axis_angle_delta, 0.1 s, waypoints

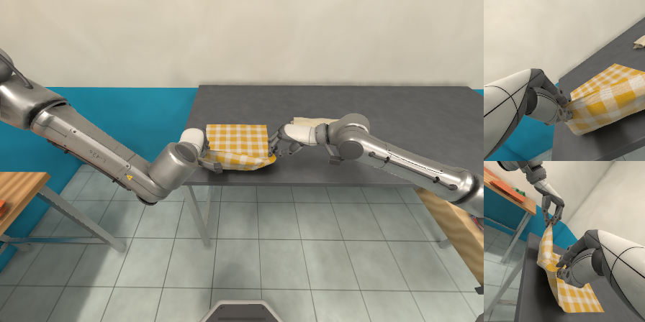R 584 -112 928, 16 40 -90, 34 84 43, 0, tips 18 48 133, 26 62 136, 6 58 134, -11 55 131. L 583 123 939, 41 0 -91, -91 -1 -41, 0, tips 17 -45 135, 28 -54 136, 5 -56 136, -11 -51 131. Base. Head 0 48. Camera 135 -1 1388, 67 0 -74, 0 -100 0

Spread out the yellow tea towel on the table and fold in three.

right position: -0.1 0.0 0.0; rotation: -0.73 -0.05 0.68 0.1; thumb: 0.3 2.4 -1.2; index: -0.4 -1.8 -0.8; middle: 0.0 -0.5 -0.2; ring: 0.0 0.0 0.0
left position: 0.0 0.0 0.0; rotation: -0.20 -0.98 0.01 0.4; thumb: 0.4 -3.1 -1.5; index: -0.7 1.6 -0.7; middle: 0.0 1.0 -0.6; ring: 0.0 -0.1 0.0
base: 0.0 0.0 0.0
head: 0.1 0.3
